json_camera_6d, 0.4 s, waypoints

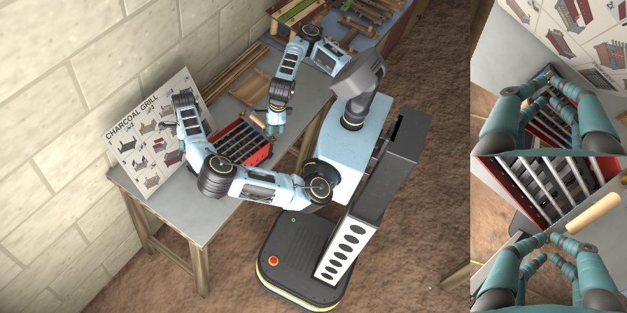R 139 -93 1508, -3 56 83, -8 -83 56, 4, tips 19 -10 131, 19 10 131, -19 10 131, -19 -10 131. L -164 -39 1462, -2 57 82, -3 -82 57, 3, tips 19 10 131, 19 -9 131, -19 -10 131, -19 9 131. Base. Camera 2157, 3 -56 -83
{"right": {"position": [0.139, -0.093, 1.508], "rotation": [-0.996, 0.052, -0.067, -0.081, -0.827, 0.557], "gripper": 0.004, "thumb": [0.019, -0.010, 0.131], "index": [0.019, 0.010, 0.131], "middle": [-0.019, 0.010, 0.131], "ring": [-0.019, -0.010, 0.131]}, "left": {"position": [-0.164, -0.039, 1.462], "rotation": [-0.999, 0.008, -0.033, -0.026, -0.824, 0.565], "gripper": 0.003, "thumb": [0.019, 0.010, 0.131], "index": [0.019, -0.009, 0.131], "middle": [-0.019, -0.010, 0.131], "ring": [-0.019, 0.009, 0.131]}, "base": [0.000, 0.000, 0.000]}

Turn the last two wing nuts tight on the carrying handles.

{"right": {"position": [0.139, -0.080, 1.524], "rotation": [-0.993, 0.083, -0.089, -0.118, -0.821, 0.558], "gripper": 0.003, "thumb": [0.019, -0.009, 0.131], "index": [0.019, 0.010, 0.131], "middle": [-0.019, 0.010, 0.131], "ring": [-0.019, -0.011, 0.131]}, "left": {"position": [-0.166, -0.029, 1.480], "rotation": [-0.998, 0.025, -0.052, -0.050, -0.826, 0.561], "gripper": 0.003, "thumb": [0.019, 0.010, 0.132], "index": [0.019, -0.009, 0.131], "middle": [-0.019, -0.009, 0.131], "ring": [-0.019, 0.009, 0.131]}, "base": [0.000, 0.000, 0.000]}
